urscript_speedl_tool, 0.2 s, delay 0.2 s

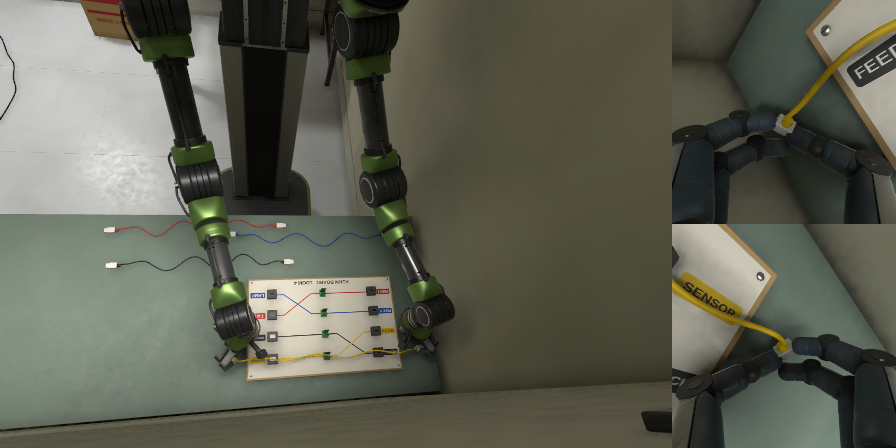R -79 1141 111, -26 85 -47, -59 -52 -61, 1, tips 0 -10 130, 12 15 131, -12 1 127. L 460 1141 156, 40 82 -42, -64 57 51, 2, tips 0 11 130, 12 -15 131, -12 -1 127. Base. Camera 1162, 16 89 42, 98 -18 0

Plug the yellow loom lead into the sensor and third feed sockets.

speedl(in_tool([0.057, -0.048, -0.043, 0.03, 0.12, 0.47]), a=5) # right
rq_move(255) # right
set_thumb([0.000, 0.000, 0.000]) # right
set_index([0.000, 0.000, 0.000]) # right
set_middle([0.000, 0.000, 0.000]) # right
speedl(in_tool([0.008, 0.017, -0.013, 0.00, 0.09, -0.46]), a=5) # left
rq_move(255) # left
set_thumb([0.000, 0.000, 0.000]) # left
set_index([0.000, 0.000, 0.000]) # left
set_middle([0.000, 0.000, 0.000]) # left
set_base([0.000, 0.000, 0.00])
